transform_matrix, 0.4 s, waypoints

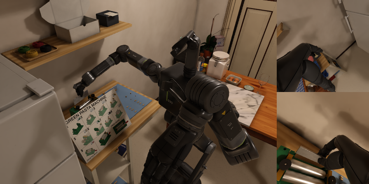R 348 -668 176, 4 -6 -100, 21 -98 6, 0, tips 15 39 125, 24 52 126, 7 54 125, -10 43 56, -22 42 51. L 515 322 622, 0 0 -100, -100 0 0, 96, tips 15 12 123, 21 -106 124, 4 -106 125, -13 -107 122, -28 -104 102. Base. Camera 746 514 1090, -50 -62 -61, -77 63 -2
right matrix: 0.977 0.211 0.036 0.348 0.213 -0.975 -0.056 -0.668 0.023 0.062 -0.998 0.176; gripper: 0.000; thumb: 0.015 0.039 0.125; index: 0.024 0.052 0.126; middle: 0.007 0.054 0.125; ring: -0.010 0.043 0.056; little: -0.022 0.042 0.051
left matrix: 0.000 -1.000 -0.003 0.515 -1.000 0.000 0.004 0.322 -0.004 0.003 -1.000 0.622; gripper: 0.096; thumb: 0.015 0.012 0.123; index: 0.021 -0.106 0.124; middle: 0.004 -0.106 0.125; ring: -0.013 -0.107 0.122; little: -0.028 -0.104 0.102
base: 0.000 0.000 0.000

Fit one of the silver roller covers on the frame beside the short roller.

right matrix: 0.977 0.211 0.035 0.348 0.213 -0.975 -0.056 -0.668 0.023 0.062 -0.998 0.169; thumb: 0.018 0.057 0.118; index: 0.021 0.042 0.122; middle: 0.006 0.047 0.121; ring: -0.010 0.044 0.056; little: -0.021 0.041 0.051
left matrix: 0.000 -1.000 -0.001 0.515 -1.000 0.000 -0.002 0.322 0.002 0.001 -1.000 0.622
